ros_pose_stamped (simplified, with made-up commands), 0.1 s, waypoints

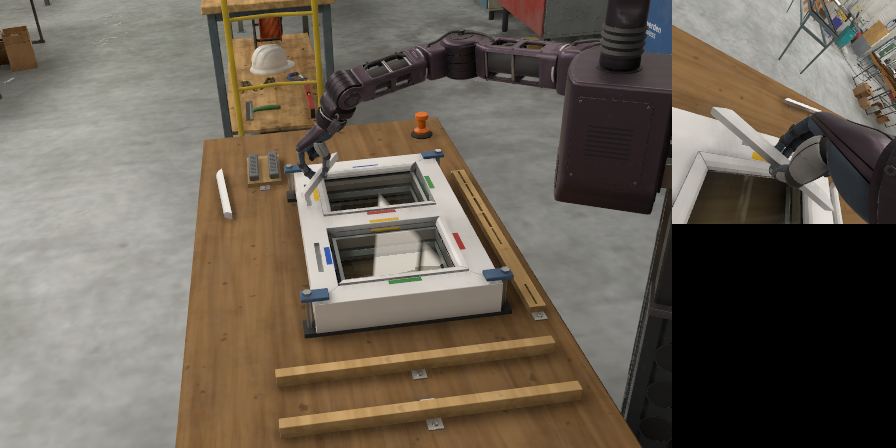R 626 -65 969, -16 -2 -99, 98 9 -16, 14, tips 13 26 104, 19 53 105, 5 52 105, -8 35 47, -18 35 43. Base. Camera 3 1165 1675, 37 -77 -52, -91 -40 -5
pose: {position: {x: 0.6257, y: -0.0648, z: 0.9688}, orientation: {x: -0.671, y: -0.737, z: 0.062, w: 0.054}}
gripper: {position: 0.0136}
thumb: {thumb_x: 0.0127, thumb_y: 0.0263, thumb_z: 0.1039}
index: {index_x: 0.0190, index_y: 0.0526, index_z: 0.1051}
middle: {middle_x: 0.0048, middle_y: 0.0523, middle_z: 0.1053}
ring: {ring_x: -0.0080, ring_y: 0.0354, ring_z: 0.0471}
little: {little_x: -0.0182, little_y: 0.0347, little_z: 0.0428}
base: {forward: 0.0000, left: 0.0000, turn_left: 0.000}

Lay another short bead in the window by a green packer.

pose: {position: {x: 0.5524, y: -0.1226, z: 0.9689}, orientation: {x: -0.595, y: -0.799, z: 0.066, w: 0.047}}
gripper: {position: 0.0012}
thumb: {thumb_x: 0.0136, thumb_y: 0.0370, thumb_z: 0.1006}
index: {index_x: 0.0188, index_y: 0.0469, index_z: 0.1031}
middle: {middle_x: 0.0054, middle_y: 0.0484, middle_z: 0.1035}
ring: {ring_x: -0.0081, ring_y: 0.0347, ring_z: 0.0476}
little: {little_x: -0.0179, little_y: 0.0347, little_z: 0.0427}
base: {forward: 0.0002, left: -0.0001, turn_left: 0.000}
